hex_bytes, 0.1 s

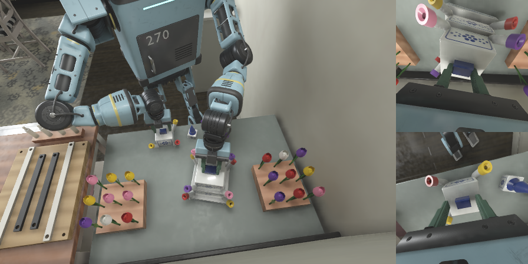R -197 764 494, -1 100 2, 99 0 13, 61. L 24 663 249, -6 93 -36, 99 1 -15, 41. Base. Camera 853, -3 85 53, 100 3 0

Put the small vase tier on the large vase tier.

7FC805827800800800721804807800800800800FD0800800800
